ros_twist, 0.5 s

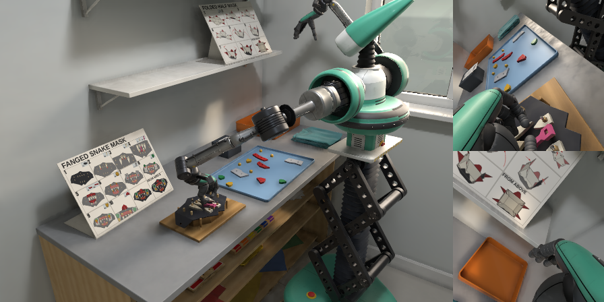R 508 -333 570, 0 0 -100, 99 10 0, 96, tips 15 -12 123, 21 106 124, 4 106 125, -13 107 122, -28 104 102. L 297 577 81, 5 -9 -99, -15 98 -10, 4, tips 18 -33 107, 18 -61 108, 6 -44 69, -10 -41 61, -21 -39 57. Base. Camera -637 1414 827, 65 -65 -40, -71 -70 -2

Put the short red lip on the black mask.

right_twist: {linear: {x: 0.000, y: 0.000, z: 0.000}, angular: {x: 0.00, y: 0.00, z: 0.00}}
right_gripper: {position: 0.096}
right_thumb: {thumb_x: 0.000, thumb_y: 0.000, thumb_z: 0.000}
right_index: {index_x: 0.000, index_y: 0.000, index_z: 0.000}
right_middle: {middle_x: 0.000, middle_y: 0.000, middle_z: 0.000}
right_ring: {ring_x: 0.000, ring_y: 0.000, ring_z: 0.000}
right_little: {little_x: 0.000, little_y: 0.000, little_z: 0.000}
left_twist: {linear: {x: -0.001, y: 0.000, z: 0.002}, angular: {x: 0.00, y: 0.00, z: 0.02}}
left_gripper: {position: 0.004}
left_thumb: {thumb_x: 0.000, thumb_y: 0.000, thumb_z: 0.000}
left_index: {index_x: 0.000, index_y: 0.000, index_z: 0.000}
left_middle: {middle_x: 0.000, middle_y: 0.001, middle_z: 0.010}
left_ring: {ring_x: 0.001, ring_y: -0.002, ring_z: 0.007}
left_little: {little_x: -0.001, little_y: 0.000, little_z: 0.002}
cmd_vel: {linear: {x: 0.000, y: 0.000}, angular: {z: 0.000}}
